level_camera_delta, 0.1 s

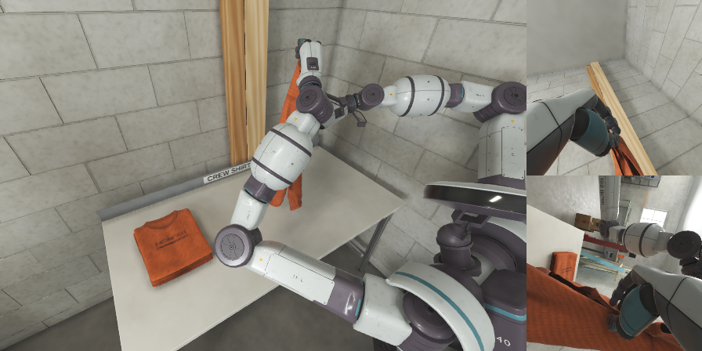R 161 407 873, -79 37 50, -53 0 -85, 18, tips 22 41 151, 30 79 153, 6 80 153. L 138 184 884, -12 20 97, 3 98 -20, 0, tips 22 -53 151, 29 -68 154, 6 -67 153. Base. Camera 1004, 1 61 79, 100 -2 0

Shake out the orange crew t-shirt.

R500500500500500500482t502517495i500490497m500494498 L500499499500500500500t503483493i500514494m501505498 B500500500
